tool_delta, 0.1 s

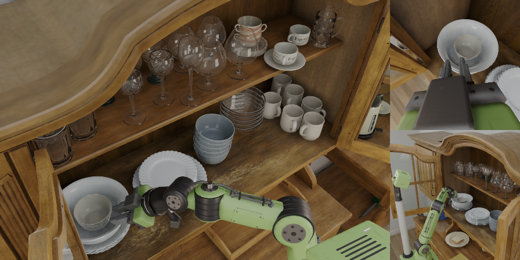R -196 855 562, -76 63 15, 6 -16 98, 22. Camera 1032, 1 69 72, 100 -1 0

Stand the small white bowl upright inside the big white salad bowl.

R486496469501499500500
